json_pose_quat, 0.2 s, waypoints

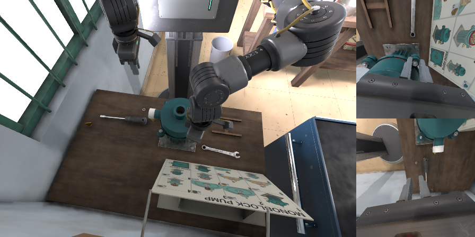R 349 -181 302, 0 0 -100, 100 0 0, 18. L 544 36 160, 0 -1 -100, 92 -40 0, 19. Base. Camera 770 -37 758, -45 1 -89, -1 100 1
{"right": {"position": [0.349, -0.181, 0.302], "rotation": [0.002, 0.706, 0.708, 0.000], "gripper": 0.018}, "left": {"position": [0.544, 0.036, 0.160], "rotation": [0.003, 0.836, 0.548, 0.000], "gripper": 0.019}, "base": [0.000, 0.000, 0.000]}

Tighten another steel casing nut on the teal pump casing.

{"right": {"position": [0.348, -0.181, 0.302]}, "left": {"position": [0.543, 0.035, 0.160], "rotation": [0.003, 0.837, 0.547, 0.000], "gripper": 0.000}}
